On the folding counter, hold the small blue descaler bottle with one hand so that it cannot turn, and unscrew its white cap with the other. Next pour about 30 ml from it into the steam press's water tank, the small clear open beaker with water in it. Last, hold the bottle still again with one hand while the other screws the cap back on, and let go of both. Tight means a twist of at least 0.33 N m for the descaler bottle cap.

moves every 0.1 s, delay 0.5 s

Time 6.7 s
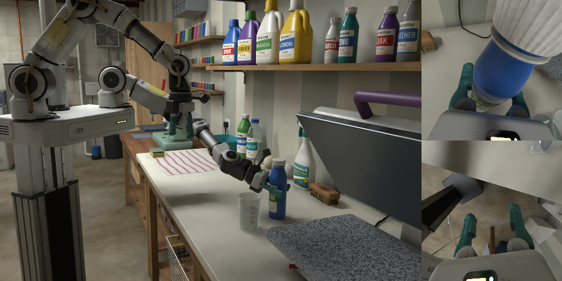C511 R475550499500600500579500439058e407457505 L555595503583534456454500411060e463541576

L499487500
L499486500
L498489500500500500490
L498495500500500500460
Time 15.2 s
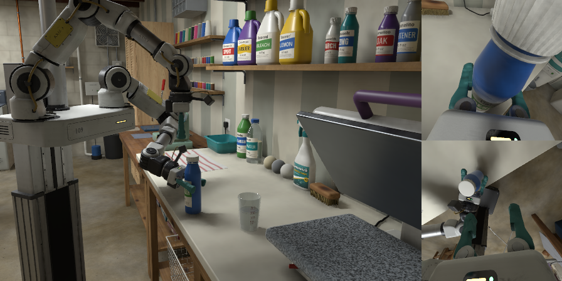C511 R475551500500600500511500401058e408458509 L488594511585534461458500409059e452551606

R508524520
R505526514
R502525508
R500522503
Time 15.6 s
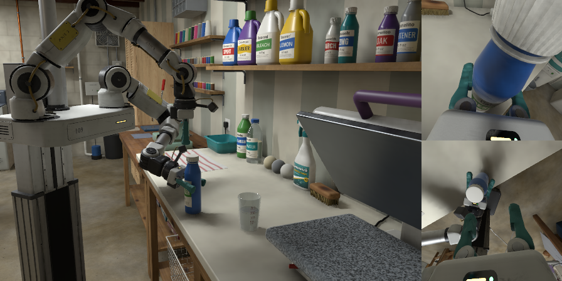C511 R478558508499600500511500401058e413463513 L488594512585534461458500409059e452551606

R499515500
R498509499
hold
hold
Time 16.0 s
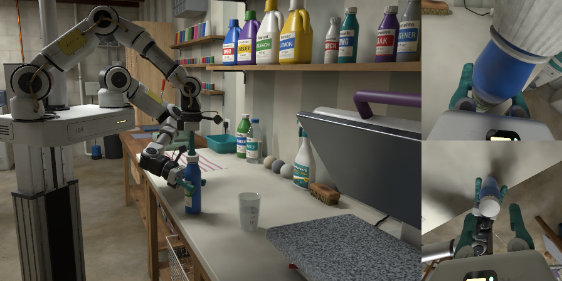C511 R481569514499600500511500401058e418470516 L488594512585534461458500409059e452551606

hold
R499499500500500500460
R499499500500500500460
R499499499500500500460
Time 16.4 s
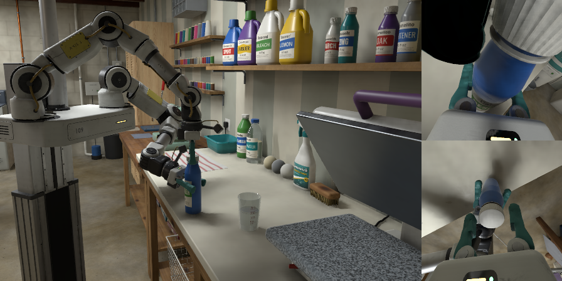C511 R481574514500600500511500401058e420472516 L488594512585534461458500409059e452551606

R498499499
hold
R498499500500500499461
hold
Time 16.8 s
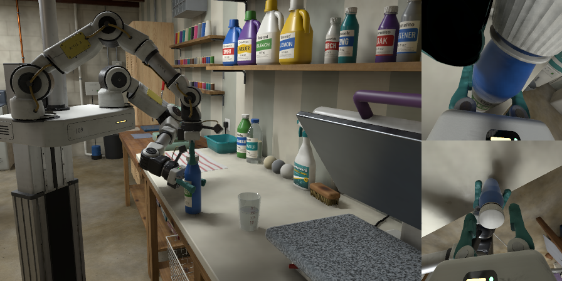C511 R481574514500600500511500401058e420472516 L488594512585534461458500409059e452551606

hold
hold
hold
hold
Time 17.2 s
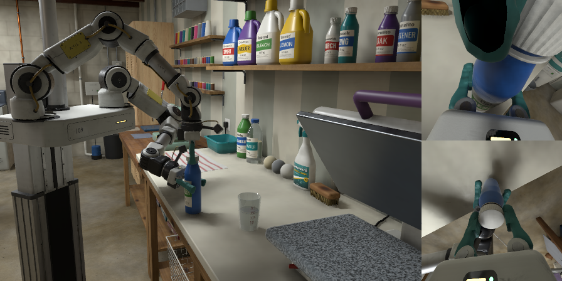C511 R481574514500600500511500401038e420472516 L488594512585534460458500409059e452551606

hold
R499499500500496500500
R499499500500491500500
R498499499500485500500
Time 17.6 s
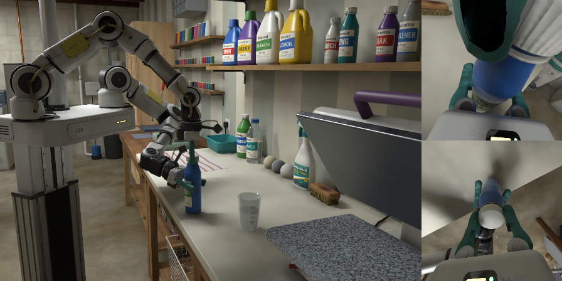C511 R481574514500600500511500401038e420472516 L488594512585534460458500409059e452551606

R498499499500478500500
R498499500500469500500 L499498499500503500500
R499499500500461500500 L499498499
R498499500500453500500
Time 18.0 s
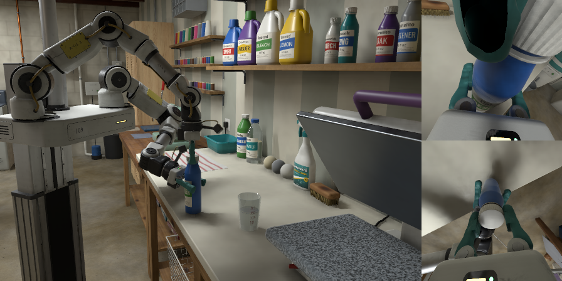C511 R481574514500600500515500401038e420472516 L488594512586534462460500409059e452552605

R498499500501446500500
R498499500501443501500
R498499500501442501500
R498499501501442501500
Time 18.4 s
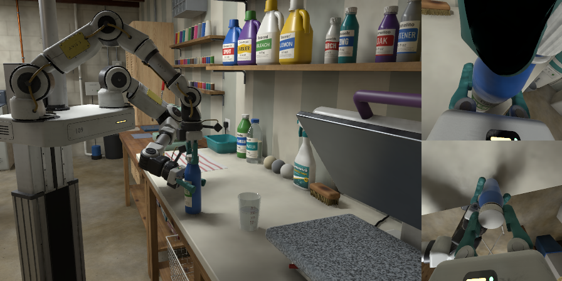C511 R482574514500600499552499415038e420472513 L488594512585534461458499409059e452551606

R497499501501442501500
R497499501500442501500
R497499501500443501500
R497499500500442502500
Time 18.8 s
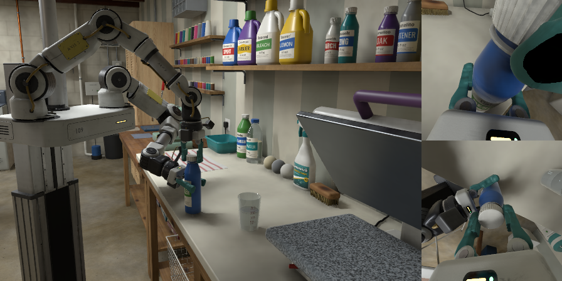C511 R482573514501600499597499477038e421471508 L487594512585534460457499409059e452551606

R496499500500443502500
R496500500500442501500
R496500500500443501500e502505482
R496500500499442502500
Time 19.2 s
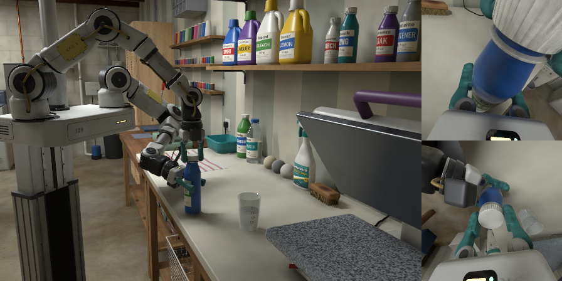C511 R482573514501600500583499555038e421471503 L487594512585533459457499410059e452551606

R496499499499442501500 L501500500501500501500
R497499499499442501500
R497499499499442501500
R497499499499443501500
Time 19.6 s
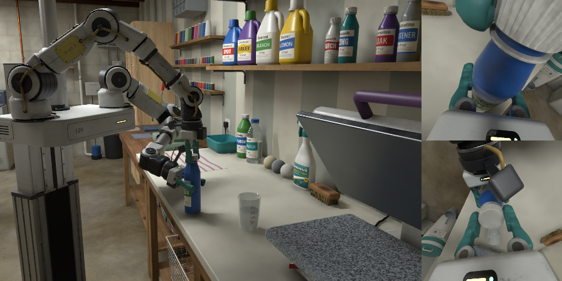C511 R482573514501600501517499599038e422472496 L487594511585533460457499410059e452551606

R497499498499443500500
R497499498500443500500e501505491
R497499498500443501500e501503495
R498499498499443500500e501502498
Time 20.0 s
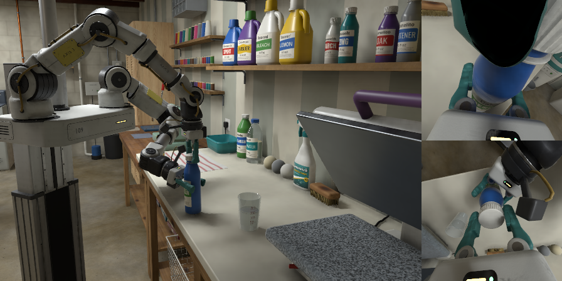C511 R482573514501600500439500579038e423474490 L487594511585533460457500410059e452551606

R498499499499443500500e500500500
R498499499500447500500e500501499
R498498499500454500500e500500500
R498498499500467500500
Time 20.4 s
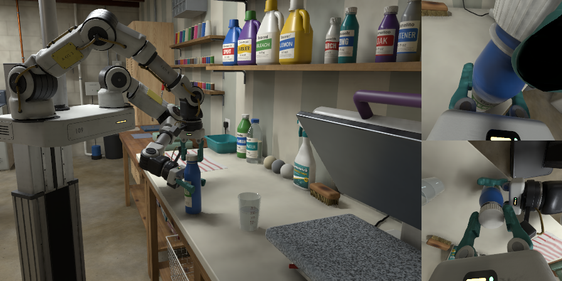C511 R482573514500600500401500510038e423476487 L487594511585534460457501410059e452551606

R498496499500479500500e500498502
R498491499500490500500e498494505
R498485500
R497478501
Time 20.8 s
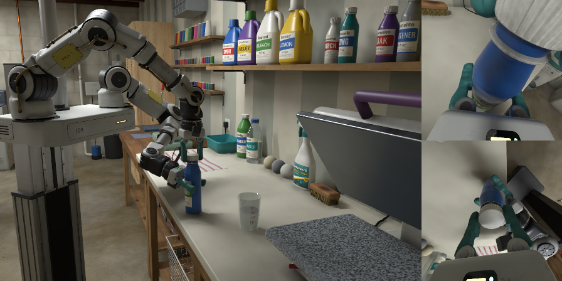C511 R482573514500600500420500440038e423476487 L488594511585534460457500410059e452551606

R496473503e491486505 L498497500
R492475510e490484511 L498495500
R489481516e492487512 L499491500500499500500
R489489516 L499488500
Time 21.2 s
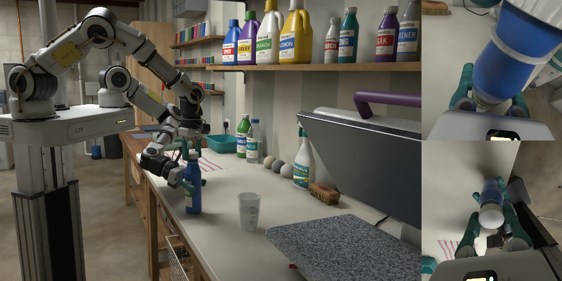C511 R481570514500600500433500425038e421473488 L488594511585534460457500410059e452551606

R492494511 L499487500
R495498505 L499491500
hold
hold
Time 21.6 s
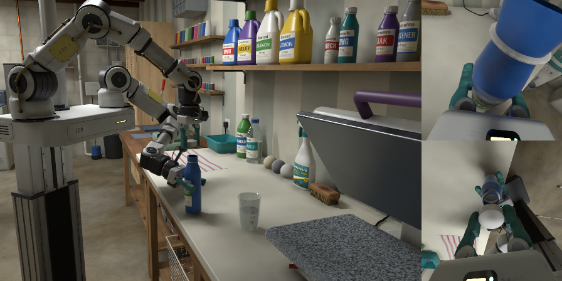C511 R479560518500600500433500425038e417467491 L488593512585534460458500409059e452551606

hold
hold
R497497500 L501499499502500499500
R497495501 L506499499504501498500e501500498
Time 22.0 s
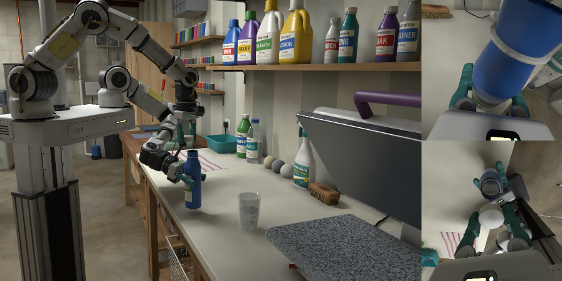C511 R477559521500600500433500426038e416466492 L488590512585534460458499409059e453550607

R496493501 L513499499507502497500
R495492501 L519499499511502496500
R495492502 L524499498514503495500
R494492502 L529499498516504494500
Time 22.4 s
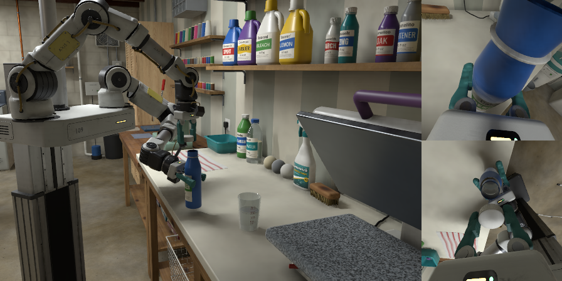C511 R477559521500600500433500426038e416465492 L488590512585534461458501409059e453550606

R494492502 L530499498517504494500e513485489
R494491501 L530498498517504494500e512486488
R495491501 L529498498517504494500e511486487
R495491501 L530499497517504494500e511485485
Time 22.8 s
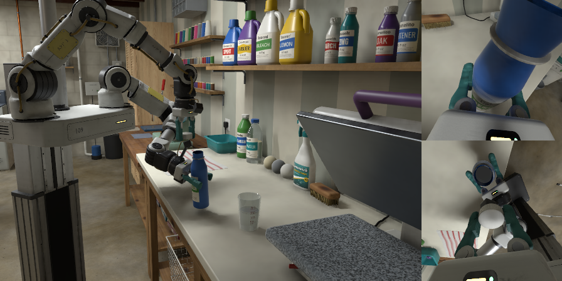C511 R476556521500600500433500426038e414464492 L496590511586535463456516412059e456546604

R495492502 L529500497517504494500e511485483
R495494501 L529500497517504494500e510486482
R496495501 L529499497518504494500e509487481
R497496500 L529499496518504494500e507489480
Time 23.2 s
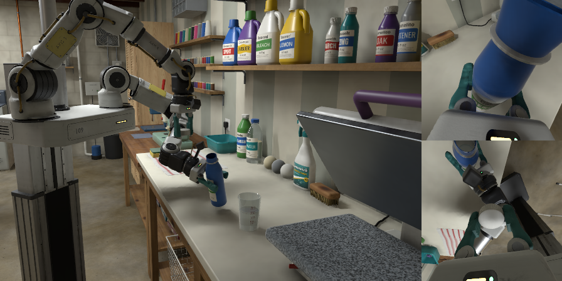C511 R474553522500600500433500426038e412461492 L509590510587536467453540421059e461540600

L529500495518504494500
L530501494517503493500
L529502493517504493500
L527501492517504494500
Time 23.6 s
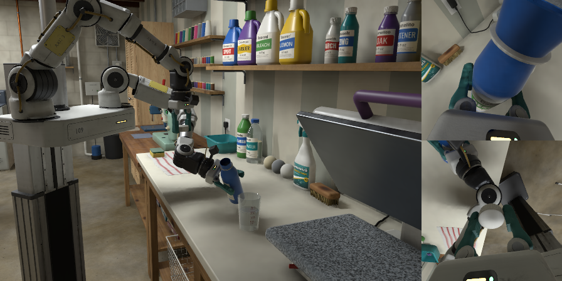C511 R473551523500600500433500426038e410460493 L522591509588536471454561436059e465535593

R498499500 L521500494518504495500
L514499496518505495500
L508496498516505495500e500496489
L503494500514505496500e501495495
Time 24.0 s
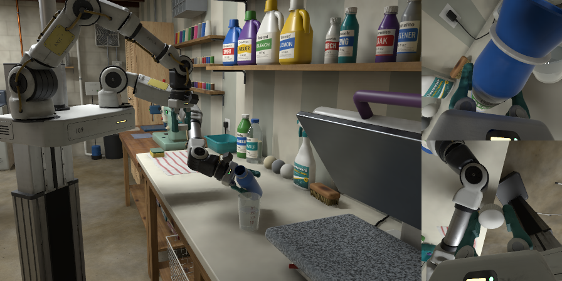C511 R473550523500600500433500426038e410460493 L535592507590535474457579455059e467531583

L502493501512504497500e501494497
L501494500510504497500
L500495499507502498500
L499496499504501499500
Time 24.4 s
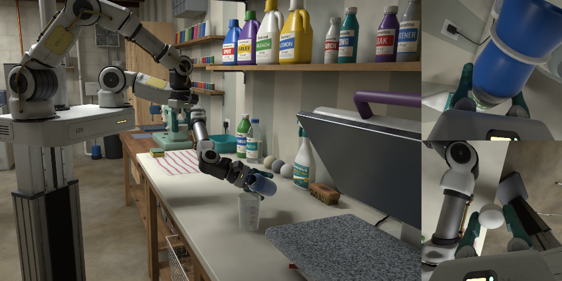C511 R473550523500600500433500426038e410460493 L542592505591534477461589479059e468529575

hold
hold
hold
hold
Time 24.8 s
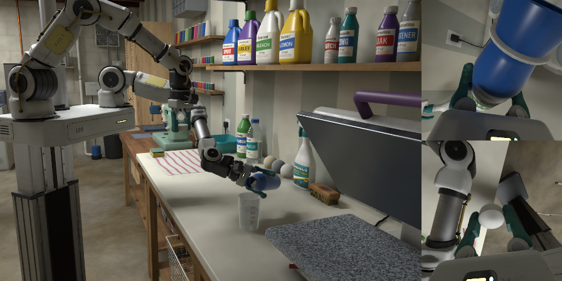C511 R473550523500600500433500426038e410459493 L543590505591534477463593493059e468527574

hold
hold
hold
hold
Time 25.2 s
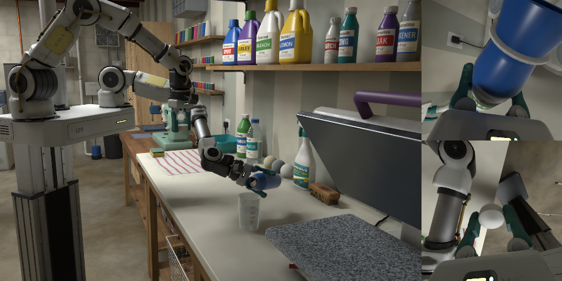C511 R472550523500600500433500426038e410459493 L543590505591535477463593495059e468526574

hold
hold
hold
L499496500503502499500
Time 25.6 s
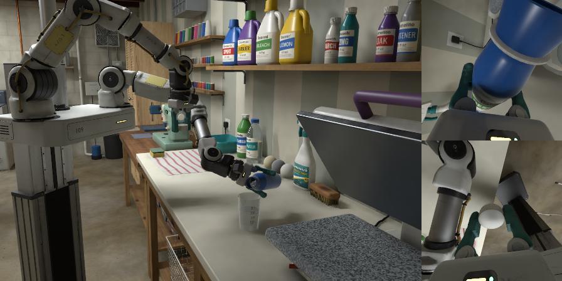C511 R473550523500600500433500426038e410459493 L543590505591535477463593495059e468526574

L500495500506503498500
L501494500507502498500
L500495499506502498500
L499495499505502498500
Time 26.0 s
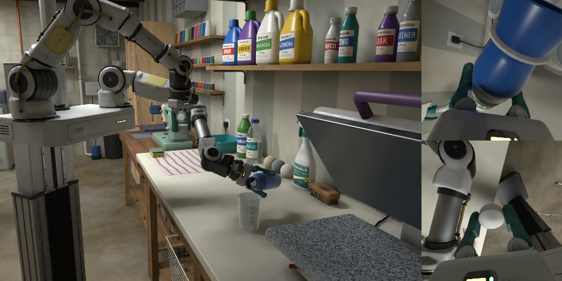C511 R472550523500600500433500426038e410459493 L543590505591535477463593495059e468526574

L499496499503501499500
L499497500502500499500
hold
hold
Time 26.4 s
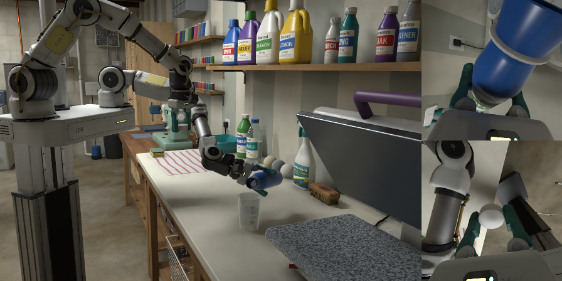C511 R473550523500600500433500426038e410459493 L544589505591534477466594503059e469524573

hold
hold
hold
hold
